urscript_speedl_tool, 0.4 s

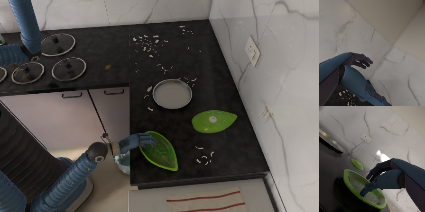R -79 945 491, 64 74 21, 70 -67 23, 32, tips 15 18 145, 23 66 142, 6 65 142, -10 67 137. L -371 387 1007, 99 15 -3, -5 14 -99, 116, tips 15 27 139, 23 -111 142, 6 -111 142, -11 -112 137. Camera 1895, -2 80 61, 100 2 0

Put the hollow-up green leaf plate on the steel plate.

speedl(in_tool([-0.087, -0.081, -0.072, 0.00, 0.00, 0.00]), a=5) # right
rq_move(183) # right
set_thumb([-0.001, -0.003, -0.002]) # right
set_index([0.000, 0.000, 0.000]) # right
set_middle([0.000, 0.000, 0.000]) # right
set_ring([0.000, 0.000, 0.000]) # right
speedl(in_tool([0.000, 0.001, 0.000, 0.00, 0.00, 0.00]), a=5) # left
rq_move(0) # left
set_thumb([0.000, 0.000, 0.000]) # left
set_index([0.000, 0.000, 0.000]) # left
set_middle([0.000, 0.000, 0.000]) # left
set_ring([0.000, 0.000, 0.000]) # left
